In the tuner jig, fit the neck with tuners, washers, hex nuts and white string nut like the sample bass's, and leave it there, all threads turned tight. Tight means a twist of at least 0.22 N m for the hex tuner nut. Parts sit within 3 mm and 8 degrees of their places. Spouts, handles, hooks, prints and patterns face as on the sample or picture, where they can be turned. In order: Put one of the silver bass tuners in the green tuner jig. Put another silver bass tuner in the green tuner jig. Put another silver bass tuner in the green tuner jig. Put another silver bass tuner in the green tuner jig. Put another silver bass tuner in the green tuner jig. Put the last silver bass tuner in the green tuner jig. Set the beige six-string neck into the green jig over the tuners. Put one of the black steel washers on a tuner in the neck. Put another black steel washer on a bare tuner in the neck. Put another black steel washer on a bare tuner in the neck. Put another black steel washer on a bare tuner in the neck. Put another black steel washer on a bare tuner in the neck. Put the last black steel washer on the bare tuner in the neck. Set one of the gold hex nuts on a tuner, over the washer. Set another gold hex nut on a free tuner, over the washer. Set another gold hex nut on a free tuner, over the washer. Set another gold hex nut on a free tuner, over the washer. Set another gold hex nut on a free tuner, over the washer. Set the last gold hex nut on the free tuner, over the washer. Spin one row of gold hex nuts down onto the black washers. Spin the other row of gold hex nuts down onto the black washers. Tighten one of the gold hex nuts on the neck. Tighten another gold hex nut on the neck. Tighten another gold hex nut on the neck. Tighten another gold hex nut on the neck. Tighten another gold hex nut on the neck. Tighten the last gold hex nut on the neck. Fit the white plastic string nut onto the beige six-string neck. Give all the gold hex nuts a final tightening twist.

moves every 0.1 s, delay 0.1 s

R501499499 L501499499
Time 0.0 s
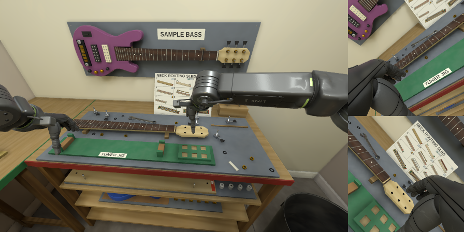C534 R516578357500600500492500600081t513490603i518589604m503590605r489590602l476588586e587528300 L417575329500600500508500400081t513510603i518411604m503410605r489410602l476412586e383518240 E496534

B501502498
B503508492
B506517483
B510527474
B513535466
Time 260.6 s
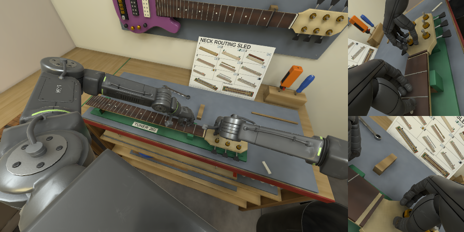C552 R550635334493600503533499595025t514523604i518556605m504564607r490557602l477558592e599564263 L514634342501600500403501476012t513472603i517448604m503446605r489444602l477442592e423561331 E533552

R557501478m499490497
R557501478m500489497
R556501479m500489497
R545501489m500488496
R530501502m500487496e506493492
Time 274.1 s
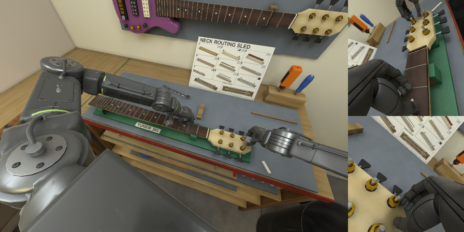C552 R582635323494600502533500594020t513523605i518556605m504555605r490557602l477558592e615557244 L514633342500600500403500476020t512477605i517444605m504445605r489444602l477442592e423560332 E533552

R504500513 Li500500501
R492500519
R473500520 Lm499499500
R457500520 Lt501497500
R448500520e475508533
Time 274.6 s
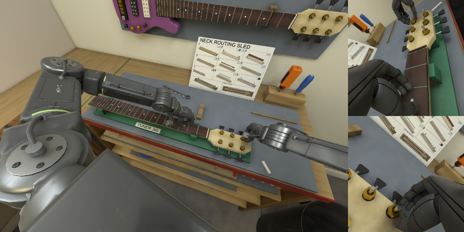C552 R580636328494600502533500594021t512522605i518556605m504556605r490557602l477558592e612557249 L514633342500600500403500476020t512478604i518445605m504445605r489444602l477442592e422560332 E533552

R444500521e471508535 Lt501496500
R444500520e469507534 Lt501496500
R443500519e467507533 Lt501496500
R446500519e466507531
R457500508 Lt501496500
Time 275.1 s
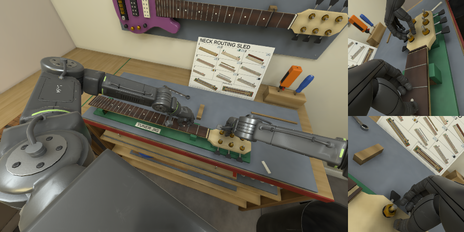C552 R559636336494600502533500594022t512521605i518556605m504556605r490557602l477558592e601560263 L514633342500600500403500476020t512477604i518445605m503444605r489444602l477442592e423560332 E533552

R472500495t506505499 Li500499500
R500501484t501502499
R526500479
R545500479e531492472 Li499500500
R553500479e533491467
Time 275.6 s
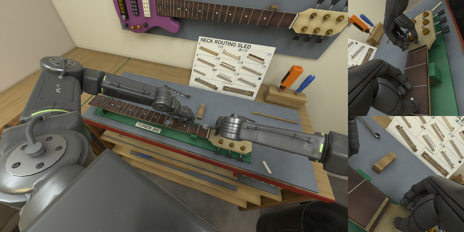C552 R551635334494600502533500594021t513523604i518556605m504556605r490558602l477558592e599561265 L514633342500600500403500476019t513476605i518444605m503444605r489444602l477442592e423560332 E533552

R556501479e532491465 Lt501498500
R556501480e530491464
R556501479e528491463
R556501480e524491465
R545500491e515493477 Lt500499499
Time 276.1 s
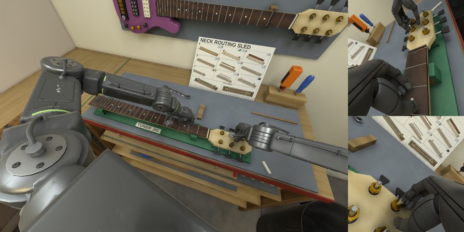C552 R572635327493600503533500595022t513523604i518557605m504556605r490558602l477558592e611558251 L514633342500600500403500476020t513476605i517444605m503444605r489444602l477442592e423560332 E533552

R530501504e504495494 Li500501500
R502500515e494499510 Lt500499500
R476500520500500500500e484503525
R456499521e479507530 L498507500t501497500
R447500520e475508533 Li501498500
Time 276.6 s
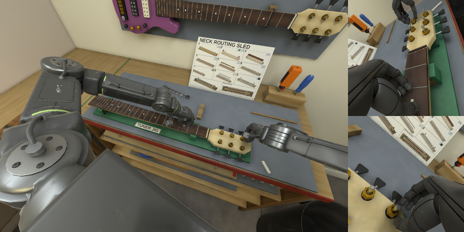C552 R580636328493600502533500594021t512523604i518556605m504556605r490557602l477558592e612556249 L514633342500600500403500476021t512478604i517446605m503444605r489444602l477442592e422560332 E533552

R443500521t506504500e471508535 Lt501497500
R445500520 Lt501497500i501498501
R444499519 L499508499
R446500519t505504500
R457500507t502502500e475506521
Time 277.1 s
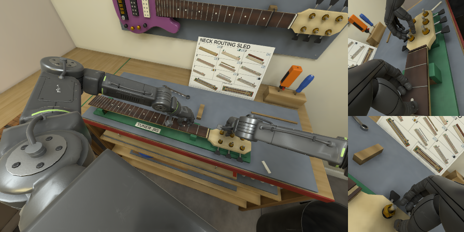C552 R559635336494600502533500594023t511521604i518556605m504556605r490557602l477558592e601559263 L514633342500600500403500476020t513477604i518445605m503444605r489444602l477442592e423560332 E533552

R471500495e488501510
R499500484t501502500 Lt500497500
R526500479
R545501478
R554501479m500496499e533492468 L500508499
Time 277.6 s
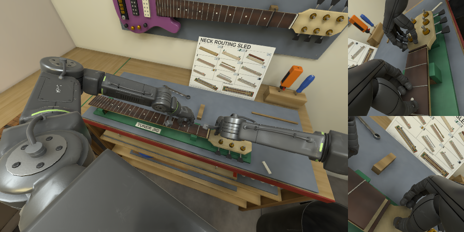C552 R551635334494600503533500594023t513523604i518556605m504559606r490558602l477558592e598560265 L514633342501600500403501476020t513476604i518444606m503444605r489444602l477442592e423560331 E533552

R555501479m499496499e532491465
R556500480e530490464 Lt500498500
R556500479m500499500e527492464
R556501479e524492465 Lt499499500
R543500484e518493472
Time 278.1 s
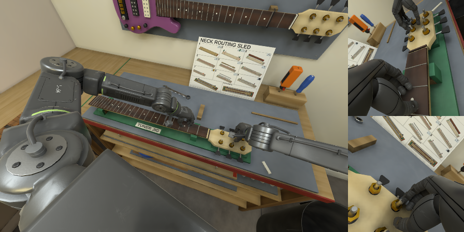C552 R572635327493600503532500595021t513523604i518557605m503556605r490558602l477558592e611557251 L514633342501600500403501476020t513476604i518444606m503444605r489444602l477442592e423560331 E533552

Re509496485
Li500499500
R502500499 Li500499500
hold
hold
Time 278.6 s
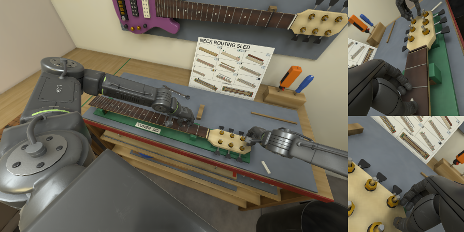C552 R582636323493600502533500594021t513523604i518556605m504556605r490557602l477558592e615556245 L514634342500600500403500476020t512477604i518445605m503444605r489444602l477442592e423561332 E533552

R503500508
R502500516
R488500521
R469500521e482503528
R454500520
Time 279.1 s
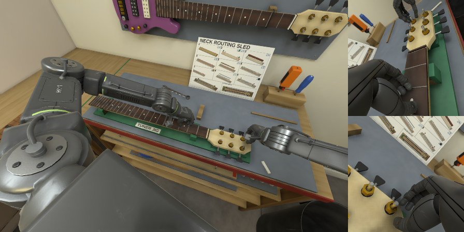C552 R582636327493600502533500594021t513523604i518556605m504556605r490557602l477558592e613556248 L514634342500600500403500476020t512477604i518445605m503444605r489444602l477442592e423561332 E533552

R446500520
R444500521t506504500
R445500520t501501500e469507533 Lt501498501
R443500520t507503500
R447500518t505504500 Lt502498500i500498501
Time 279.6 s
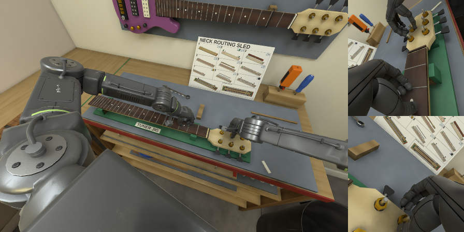C552 R562635335493600502533500595024t508519605i518556605m504556605r490557602l477558592e603558261 L514633342500600500403500476020t512477605i518445605m503444605r489444602l477442592e422560332 E533552

R459500505t503502500 Li500499500
R477500493t507505500
R505500483t501501500e511497491 Lt502499500
R530500479e524492480
R547501477 Li500501500
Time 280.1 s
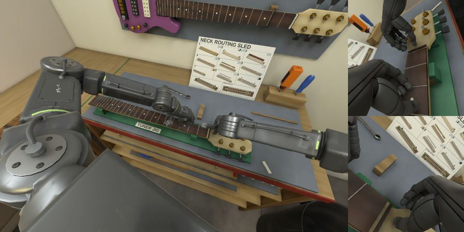C552 R549635336494600503533500594024t513523605i518556605m504561606r490557602l477558592e596560267 L514633342500600500403500476020t513476604i518444605m503444605r489444602l477442592e423560331 E533552

R554502477m499493498 L500507499t501500500
R556501479
R556500480m500499500e529491465
R557500479m500499500e527489464 Lt500500501i499501501
R554500479e523491466
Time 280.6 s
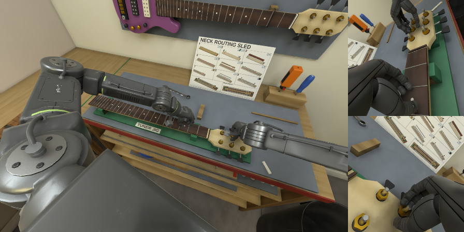C552 R568635328493600503532500595023t513523605i518559606m503556605r490557602l477558592e609557254 L514633342500600500403500476020t513477604i518444605m503444605r489444602l477442592e423560331 E533552

R539501485e516493475
R522501491
Li500499500
Lt501499500
hold
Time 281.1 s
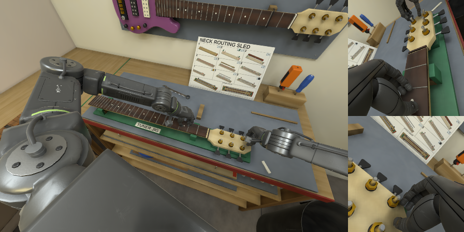C552 R582635323493600503533500594021t513523605i518556605m504556605r490557602l477558592e615555245 L514633342500600500403500476020t512477605i517446606m503444605r489444602l477442592e422560332 E533552

Li501498500
R500497500
R499491499
R499481499
R500470500 Lt501500500
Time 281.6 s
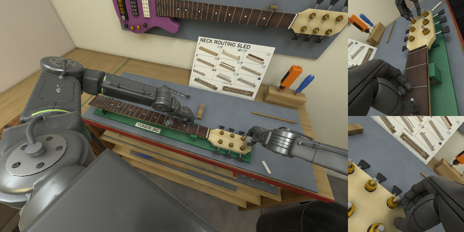C552 R582634323493600502533500594021t513523605i518556605m504556605r490557602l477558592e615554245 L514633342500600500403500476020t513477605i518445605m503444605r489444602l477442592e423560332 E533552

R500463500
R500463500e501475496
R500471500
R500483500499500500500 L499508500
hold
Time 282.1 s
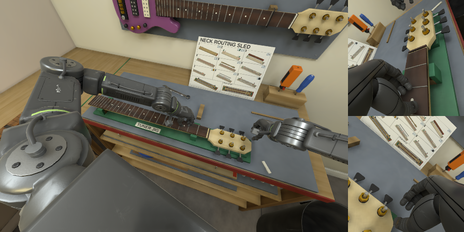C552 R582621323494600503533500594021t513523605i518556605m504556605r490557602l477558592e616546243 L514633342500600500403500476020t513477604i518445605m503444605r489444602l477442592e422560332 E533552

hold
hold
hold
Rt500499500i500502501m500499500 Li500498500
Rt500492501i499509502m500493495r500496498l500499500
Rt500481501i498518501m501484481r501483487l502489496
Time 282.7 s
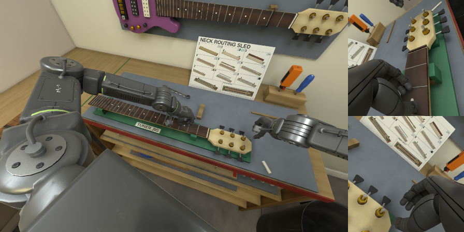C552 R582619323493600502533501594022t513522605i518558606m504556605r490556602l477558592e616544243 L514633342500600500403500476020t513477604i518445605m503444605r489444602l477442592e423560332 E533552

Rt500476500i496526499m501483468r502478472l505477483 Li500498501
Rt500476498i498522498m500489466r502483460l505477468
Ri498514497m500497480r501494471l501488466
Rt500491498i498506498m501499491r500500484l501497479
Rm501500496r500501496
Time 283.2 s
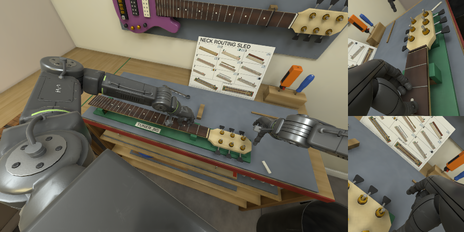C552 R582619323493600502533501594058t513492604i515587605m505537566r492533559l482532556e616544243 L514633342500600500403500476020t513477604i518445605m503444605r489444602l477442592e423560332 E533552

Rr500501497l501501496
R498501501500498500500t500506501i499495501l500501497
R495502502500495500500t500510499i499490499r500500499
R488504506500489499500t500512494i500489495
R479507510501482498500t500513488i500488488 Lt500499501
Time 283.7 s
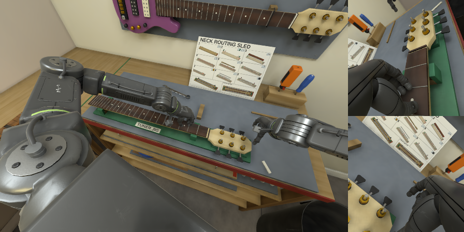C552 R581620323494600501530501595048t513498604i512580604m506537562r492534555l482533550e616544243 L514633342500600500403500476020t513477604i518445605m503444605r489444602l477442592e423560332 E533552

R472509513501475498500t500511488i500490488
R468511515501471498500t501511492i501490492
R466511516500469498500t501510497i501490498e483496526
R465512517500469497500t501506499i501492500e478493531
R466511517501469497500e477493530 Lt501499500
